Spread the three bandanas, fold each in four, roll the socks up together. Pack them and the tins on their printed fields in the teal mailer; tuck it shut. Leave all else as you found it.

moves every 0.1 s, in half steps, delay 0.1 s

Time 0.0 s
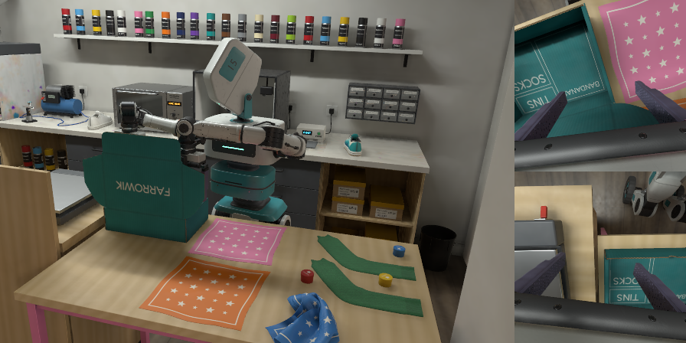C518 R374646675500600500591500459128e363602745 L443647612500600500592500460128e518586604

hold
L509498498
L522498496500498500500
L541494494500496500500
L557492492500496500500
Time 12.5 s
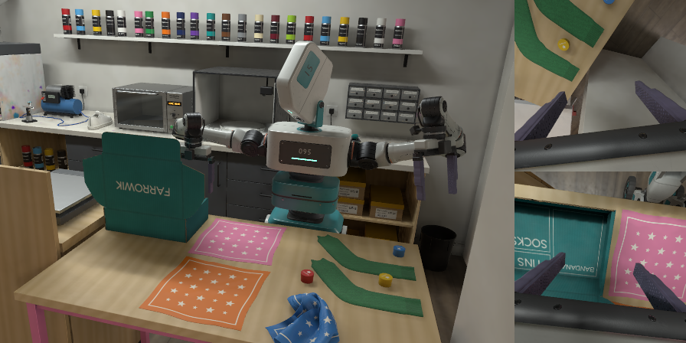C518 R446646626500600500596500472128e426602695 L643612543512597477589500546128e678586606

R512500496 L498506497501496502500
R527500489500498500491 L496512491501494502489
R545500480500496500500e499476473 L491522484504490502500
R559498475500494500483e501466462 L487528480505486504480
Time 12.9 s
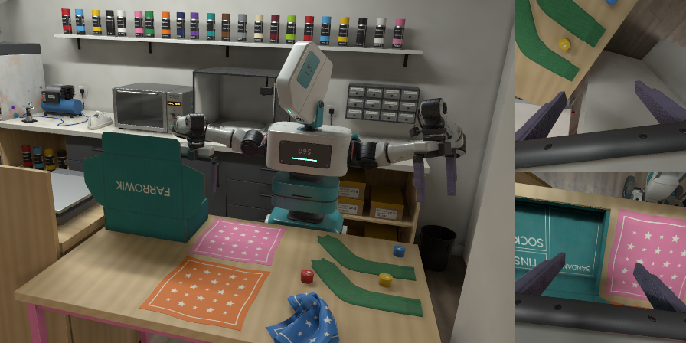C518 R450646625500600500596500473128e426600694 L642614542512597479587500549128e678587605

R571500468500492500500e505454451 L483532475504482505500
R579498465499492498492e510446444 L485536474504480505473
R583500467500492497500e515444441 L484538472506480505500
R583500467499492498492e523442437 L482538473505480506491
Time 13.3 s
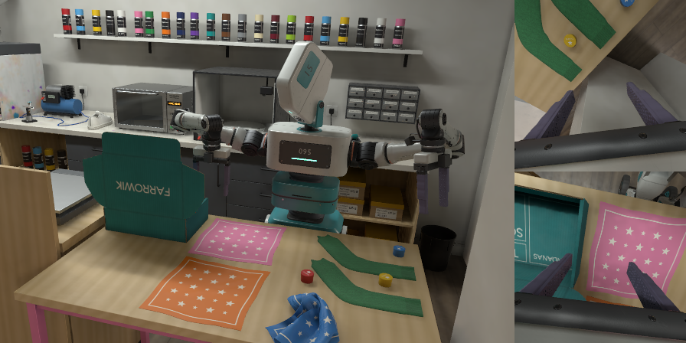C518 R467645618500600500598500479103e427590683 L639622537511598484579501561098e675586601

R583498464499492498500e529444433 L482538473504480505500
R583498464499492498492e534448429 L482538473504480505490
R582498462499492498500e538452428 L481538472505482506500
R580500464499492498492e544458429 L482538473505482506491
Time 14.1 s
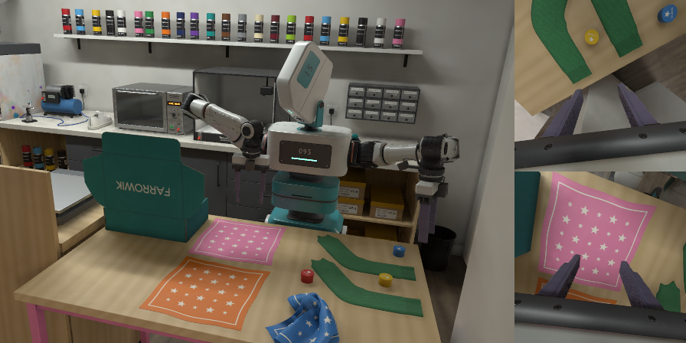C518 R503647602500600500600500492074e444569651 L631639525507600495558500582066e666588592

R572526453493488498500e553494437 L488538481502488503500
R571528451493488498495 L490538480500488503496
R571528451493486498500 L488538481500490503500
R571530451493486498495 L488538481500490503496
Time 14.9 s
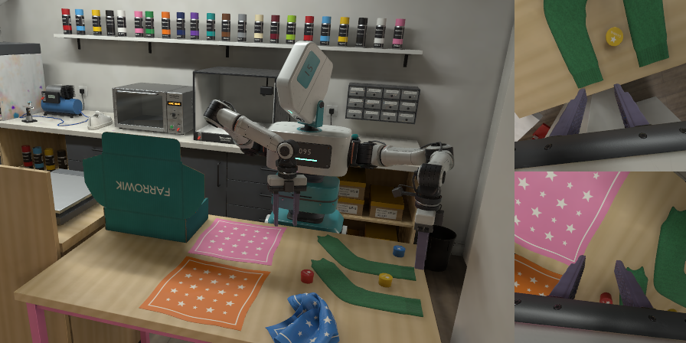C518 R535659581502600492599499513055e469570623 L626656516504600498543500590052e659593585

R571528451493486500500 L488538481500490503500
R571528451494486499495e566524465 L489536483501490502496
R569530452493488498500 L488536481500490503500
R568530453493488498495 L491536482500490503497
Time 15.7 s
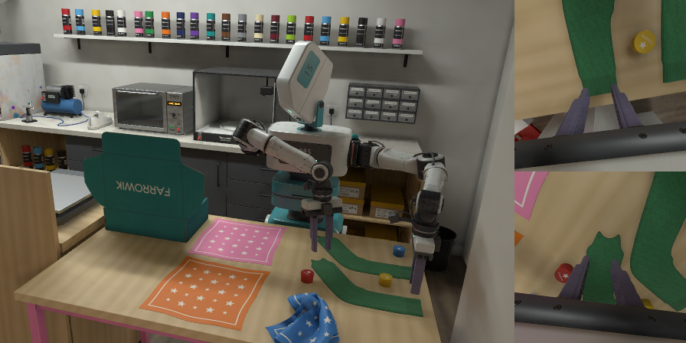C518 R564672561505599485595500532040e497584608 L622671509500600500528500596041e650600578

R513506490 L499506496
R503502498499498498500
hold
hold
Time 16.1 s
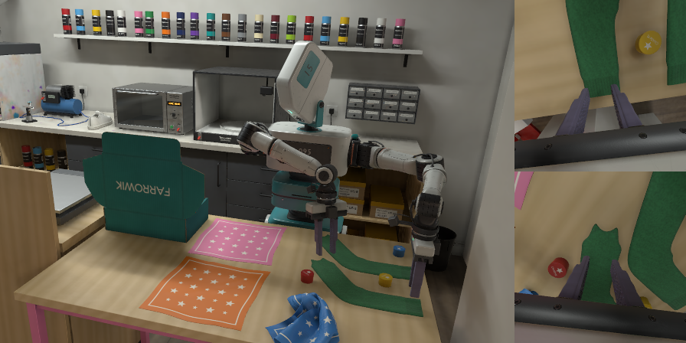C518 R566673559506599484594500534040e500586607 L621673508500600500527500596041e650601578

R500506500 L500506500
R500512500 L500514503
R503522500 L500524503500498500500
R503526500 L501528502
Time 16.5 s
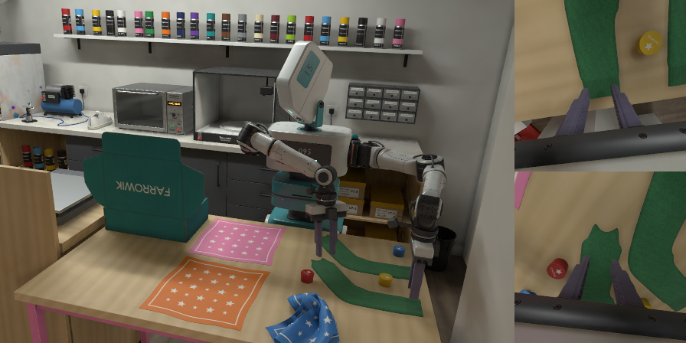C518 R566674559506598484594500534040e500587607 L621675508500600500527500596041e650601578

R502530499498502501500 L501530502
R502528499 L501530502
R501522502 L502524503
R500516500 L501516502501500502500
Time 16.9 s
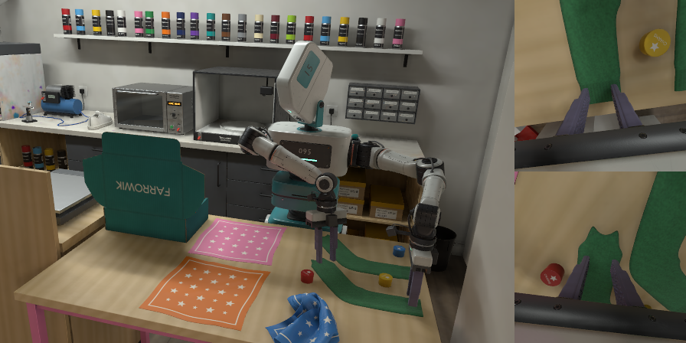C518 R567681559506598483594500533040e502590606 L622681509500600500526500596041e650604578

L500508500
hold
R500500500 L498500501
hold
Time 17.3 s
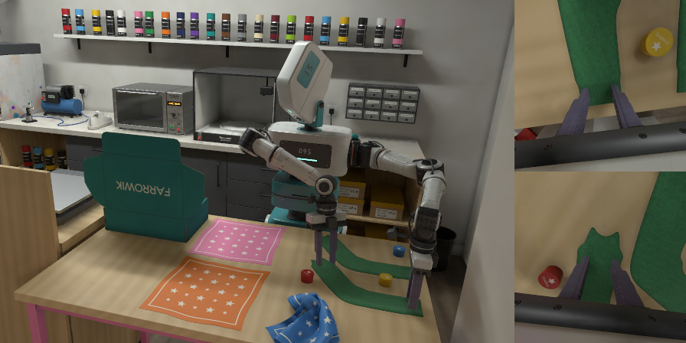C518 R567682559506598483594500533040e502591606 L622683509499600500526500596041e650605578

hold
R500502500 L502502499
R500506500 L500504500
R500508497 L500504500
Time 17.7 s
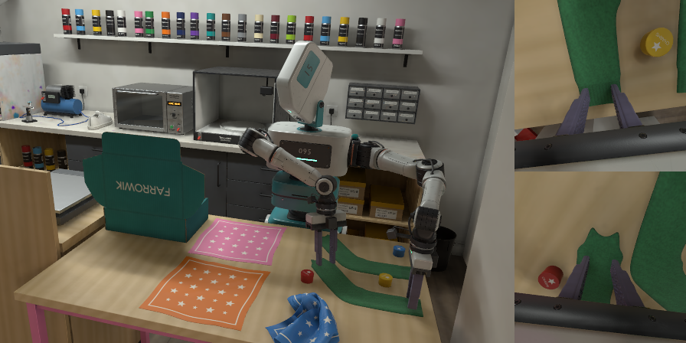C518 R567682559506598483594500533040e502591606 L622683509499600500526500596041e650605578

R500506497 L500504500
R502506499 L500504500
R500506500 L500504500
R500506500
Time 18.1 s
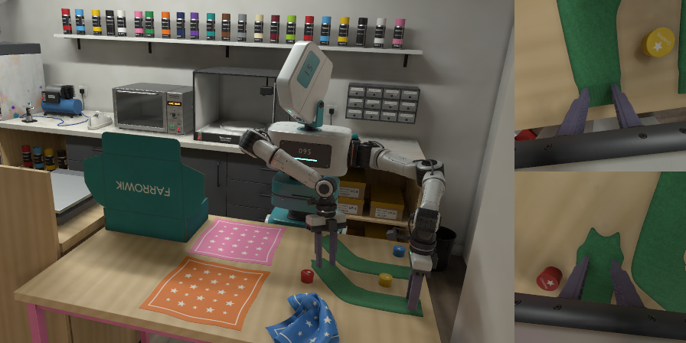C518 R567684559506598483594500533040e502592606 L622684509499600500526500596041e650606577

R502506499 L500502500
R502506499 L500504500
R500506500 L500504500
R500506500 L500504500
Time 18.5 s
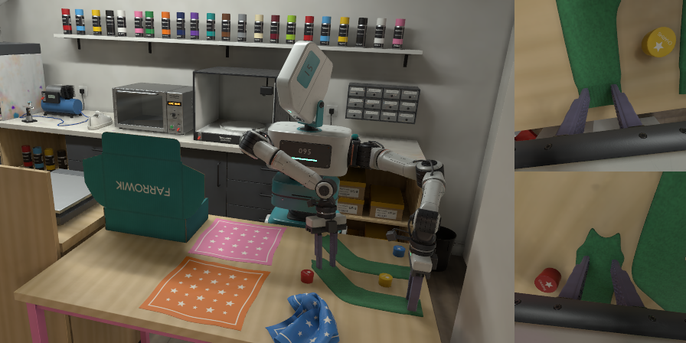C518 R567685559506598483594500533040e503593606 L622685509499600500526500596041e650606577

R499508498
L500504500
R500506500500500500495 L500506500500500500494
L500506500
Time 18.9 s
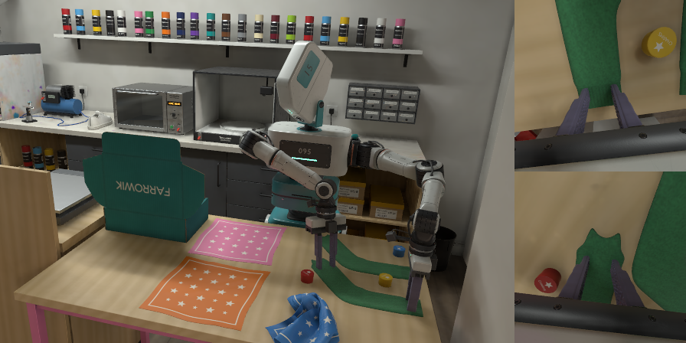C518 R567685559506598483594500533040e503593605 L621685509499600500526500596041e650606577

L502506499
L502506499
R499506498501500502495 L500506500500500500495
hold
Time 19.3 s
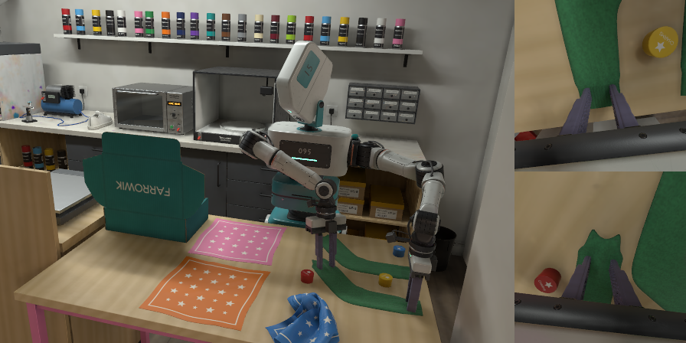C518 R567685558506598483594500533030e502593605 L622686509499600500526500596030e650607577

R500508500 L500508500
hold
hold
hold
hold
hold
hold
hold
hold
R500506500
hold
R500508500
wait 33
L500510500
hold
L500508500
R500508500500500500495 L500508500502500499495
hold
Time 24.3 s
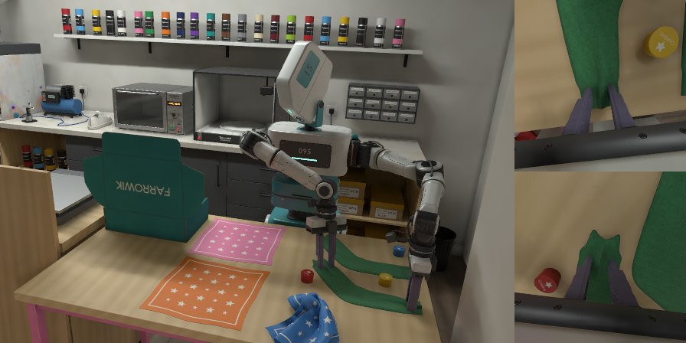C518 R567685558505598483595500533030e503593605 L622686509500600500526500596030e650607577

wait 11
L500510500
hold
L500508500
hold
R499510498
hold
R500508500
hold
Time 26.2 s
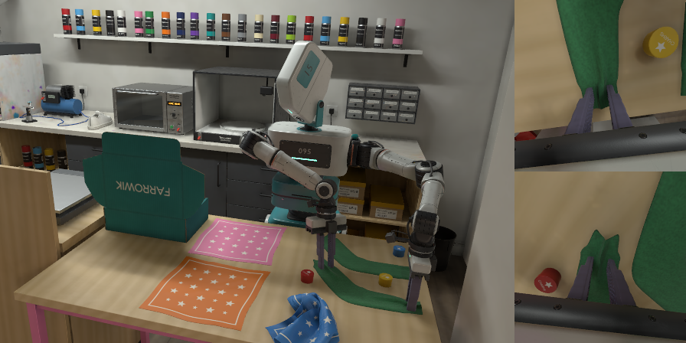C518 R567685558506598483595500533026e503593605 L621686509500600500526500596025e650607577

hold
hold
hold
hold
hold
hold
hold
L500510500
hold
L500508500
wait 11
L500510500
hold
L500508500
hold
hold
hold
hold
hold
R500508500500500500495 L500508500500500500495
hold
R499508498500500500495
R499508498500500500497
R500508500501500502490
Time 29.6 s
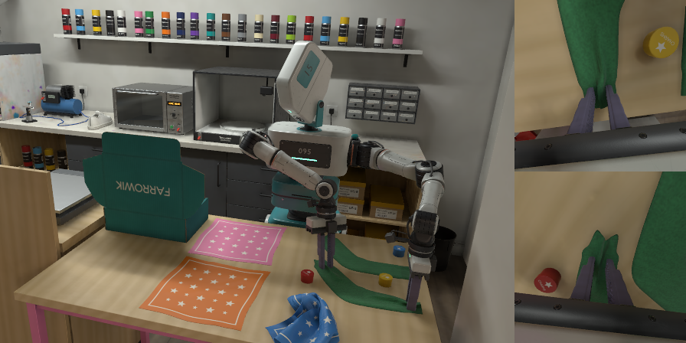C518 R567685558506598483595500533021e503593605 L621686509500600500526500597020e650607577

hold
R498508501500498500509
L500510500
hold
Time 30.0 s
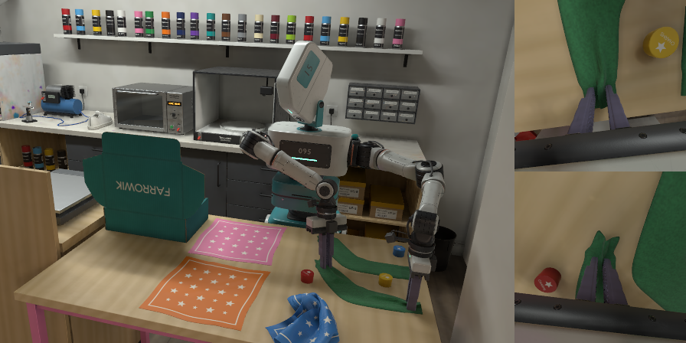C518 R567685558506598483594500533011e503593605 L621686509500600500526500597020e650607577

L500508500
R500508500501500502495 L500508500500500500495
hold
hold
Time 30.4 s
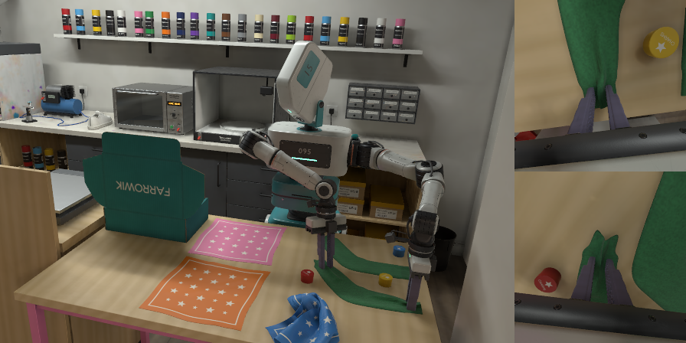C518 R567685558506598483594500533020e503593605 L621686509500600500526500597020e650607577

hold
hold
hold
R500508500500500500495 L500508500503500500495
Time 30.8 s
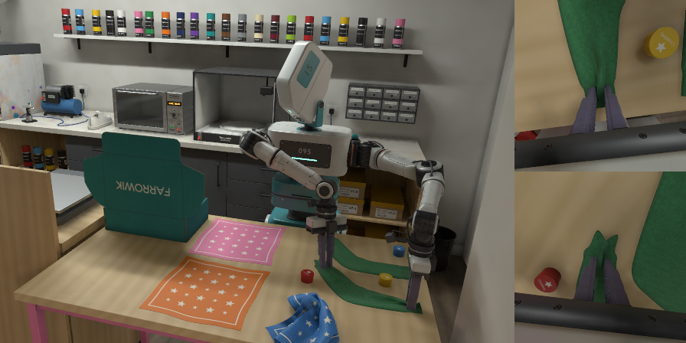C518 R567685558505598483594501533015e503593605 L621686509500600500526500597015e650607577

hold
R497508500502500499497 L500508500500500500497
hold
L503510500500500500495
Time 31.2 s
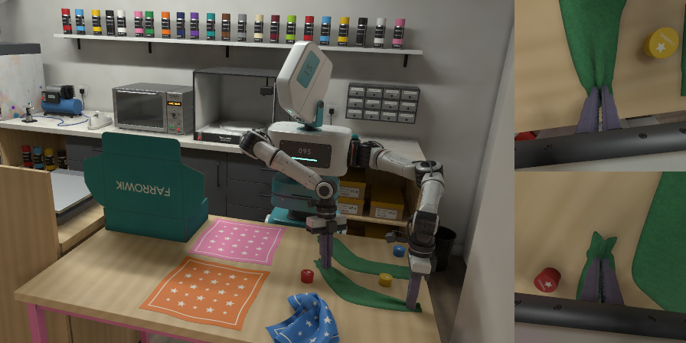C518 R567685558506598483594500533005e503593605 L621686509500600500526500597006e650607577

hold
L503508500
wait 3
L502510499
hold
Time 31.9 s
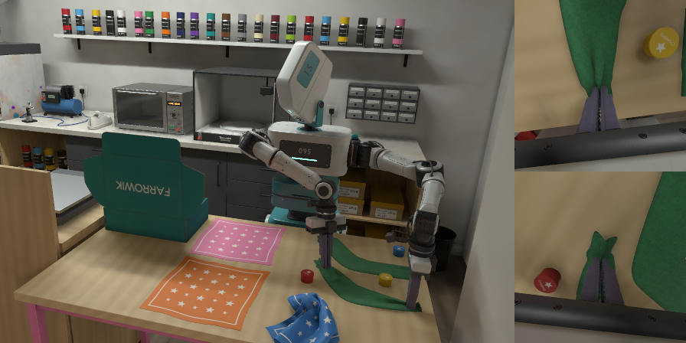C518 R567685558506598483594499533005e502593605 L621686509500600500526500597003e650607577

hold
R500510500
L503508500
hold
R498508501
hold
L500510500
hold
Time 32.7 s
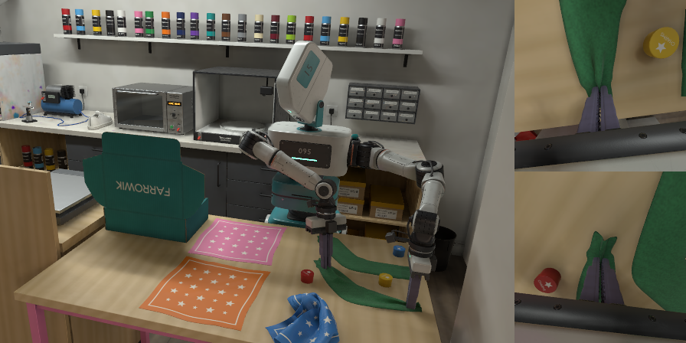C518 R567685558506598483594500533005e502593605 L621686509500600500526500597003e650607577

L503508500
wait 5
L502510499
hold
R499510498
L501508502
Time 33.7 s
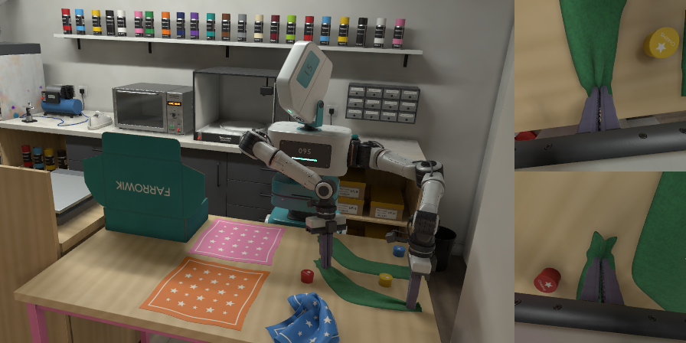C518 R567685558506598483594500533005e502593605 L621686509500600500526500597003e650607577

hold
R498508501
hold
L503510500
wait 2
L502508499
hold
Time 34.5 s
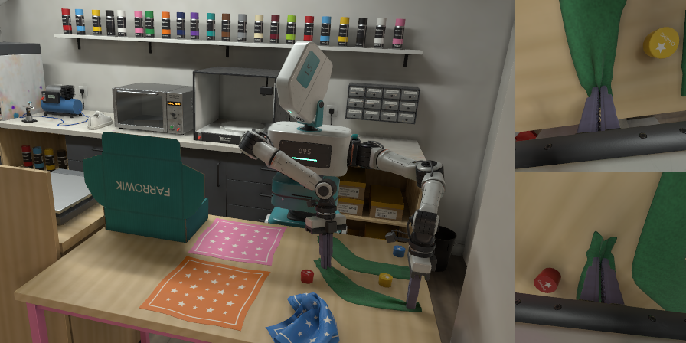C518 R567685558506598483594500533005e502593605 L621686509499600500526501597003e650607577

hold
L501510502
hold
L503508500
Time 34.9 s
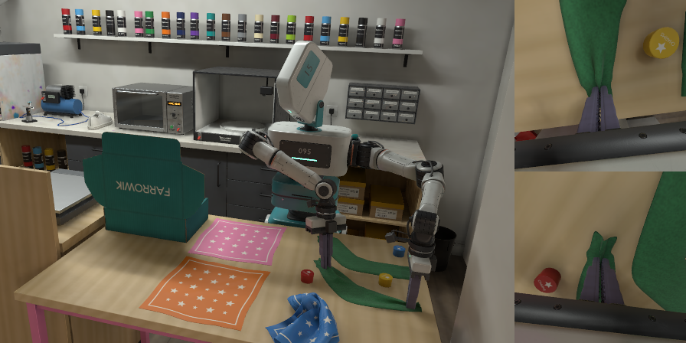C518 R567685558506598483594500533005e502593605 L621686509500600499526501597003e650607577

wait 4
L500510500
hold
hold
R500510500
L503508500
hold
R498508501
hold
L501510502
hold
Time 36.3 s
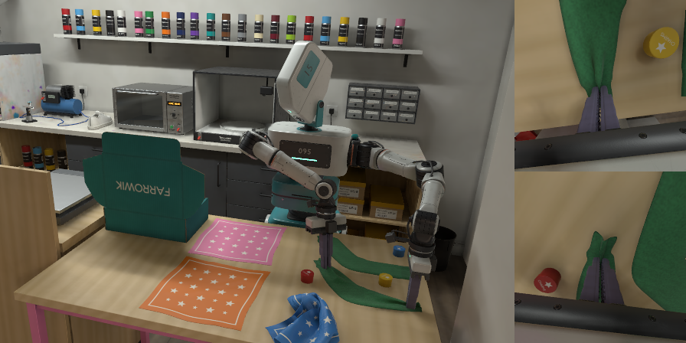C518 R567685558506598483594500533005e502593605 L621686509500600500526501597003e650607577

hold
L503508500
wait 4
R500500500 L501500502
R500488500 L501488502
R500472500 L501472502502502499500
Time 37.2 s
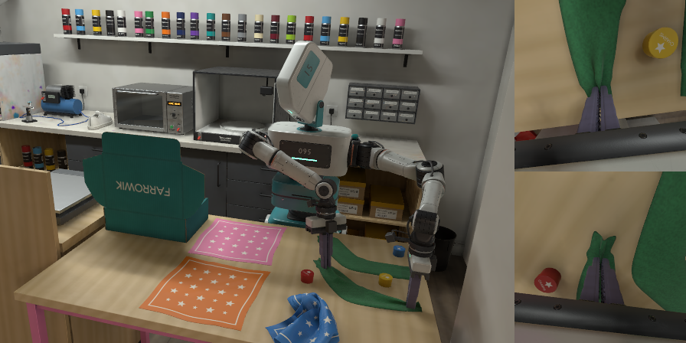C518 R567685558506598484594500533005e502593605 L621686509500600500526500597003e651607578

R500460503 L501456502
R501450504501500502500 L501446502
R501442504 L500442503
R501442504 L501440504
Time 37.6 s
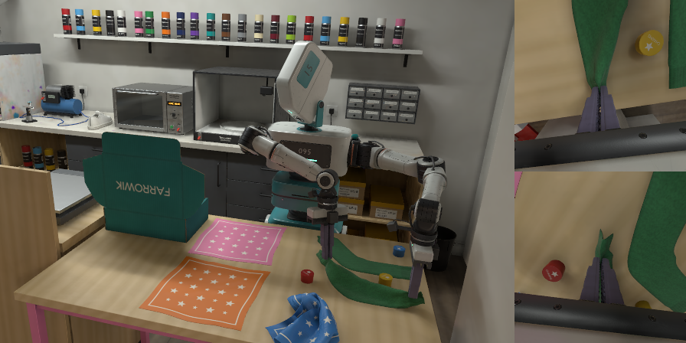C518 R568675559505599484594500533005e502589606 L622676509500600500527500596003e651603578

R502442509 L502442509
R504444515 L504444515
R507446522 L505444524
R507448530 L507446530
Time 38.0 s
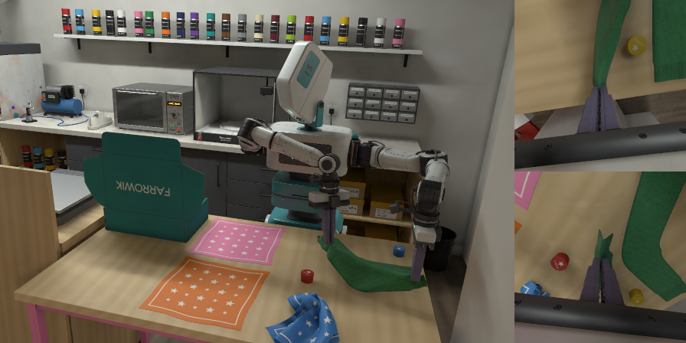C518 R568662562506599484594500533005e501583609 L622663512500600500527500596003e653598580

R508452534 L508452534
R509460538e501466517 L509460538
R512470541 L510470543
R514482547 L512482549
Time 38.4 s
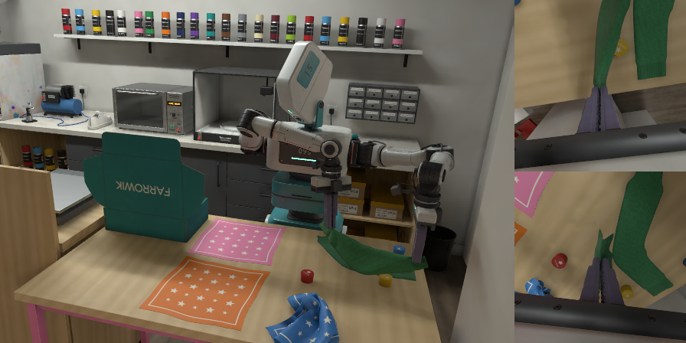C518 R570653569505599484594500533005e500575612 L624653520500600500527500596003e659594584

R514492555 L514490555e541494534
R515500559 L517498558
R516502561 L516502561
R515504559 L515506559
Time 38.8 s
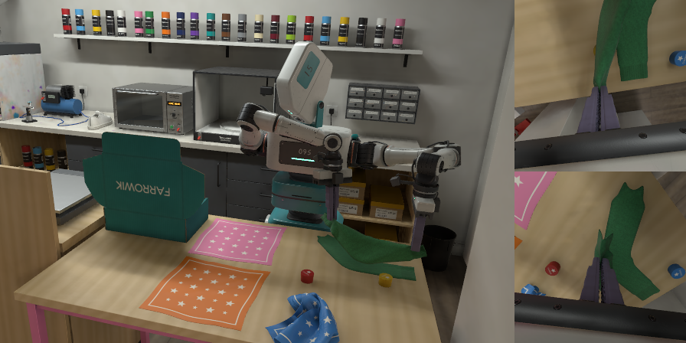C518 R574651582505599484594500533005e500571615 L628651532500600500527500596003e669594592

R514506557 L515506556
R512506551e511482511 L515504552
R512504546 L512504546
R510502536 L510504536
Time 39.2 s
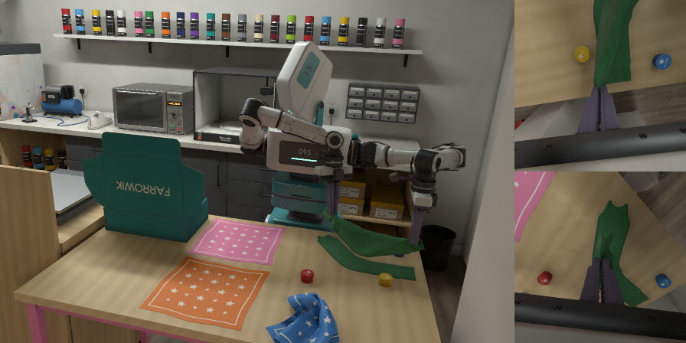C518 R576652594505599484594500533005e501567617 L631652544500600500527500596003e677597600

R507502522 L505502524
R503502510 L501500512
hold
hold
